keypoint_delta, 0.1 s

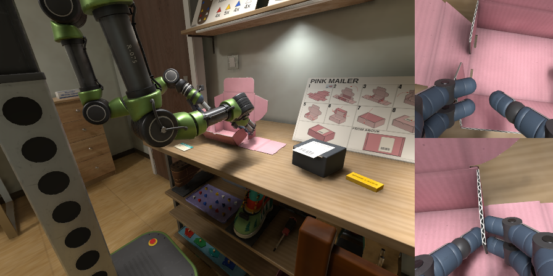R 172 316 875, 49 72 50, 71 0 -70, 0, tips 0 -7 144, 12 7 146, -12 8 147. L -29 237 943, 39 86 34, 73 -5 -68, 12, tips 0 14 143, 12 -16 145, -12 -15 145. Base. Camera 1147, -3 36 93, 100 9 0

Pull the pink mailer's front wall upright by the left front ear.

R500503501500502498500502499t500513493i500490496m500488494 L466521496517489508502487525t500508503i500496501m500496501
